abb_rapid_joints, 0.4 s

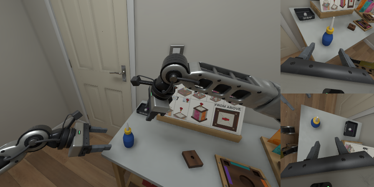R joints 94 20 -76 105 -99 85 164, 438 32 215, 32 29 -90, 92 13 37, 50. L joints -21 59 14 135 -94 50 -28, 369 204 106, 51 -68 -53, -80 -60 0, 80. Torso joints 333. Base. Camera 130 15 456, 88 15 -46, 17 -99 0
T_ROB_R: MoveAbsJ [94.4,20.0,-76.3,105.0,-99.3,84.9,164.2], vmax, fine, tool0;
T_ROB_R: g_MoveTo 50.5;
T_ROB_L: MoveAbsJ [-21.3,58.7,14.0,134.9,-94.0,49.6,-27.7], vmax, fine, tool0;
T_ROB_L: g_MoveTo 79.5;
Set_torso [333.5];
Set_base [0.0,0.0,0.0];

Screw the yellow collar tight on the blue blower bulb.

T_ROB_R: MoveAbsJ [92.8,28.6,-74.2,113.0,-102.3,81.3,163.8], vmax, fine, tool0;
T_ROB_L: MoveAbsJ [-23.9,59.7,19.9,135.9,-91.6,52.9,-26.9], vmax, fine, tool0;
Set_base [-0.1,0.0,0.0];
